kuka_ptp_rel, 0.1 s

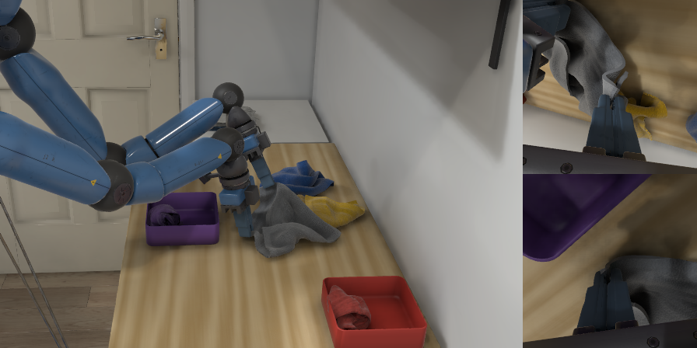R joints -42 45 50 -8 -86 71, 573 189 813, 21 -1 -98, 47 88 9, 4. L joints 16 24 96 24 -99 -17, 631 284 892, 42 -29 -86, 20 95 -23, 3. Torso joints 606. Base. Camera 441 -1132 1590, 11 90 -43, 99 -11 3

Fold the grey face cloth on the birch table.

R: PTP_REL {A1 0.65, A2 -2.09, A3 5.14, A4 -0.48, A5 -1.93, A6 -3.41}
R: GRIP(4.6)
L: PTP_REL {A1 -0.77, A2 -0.45, A3 1.41, A4 -1.50, A5 -0.35, A6 1.25}
L: GRIP(0.3)
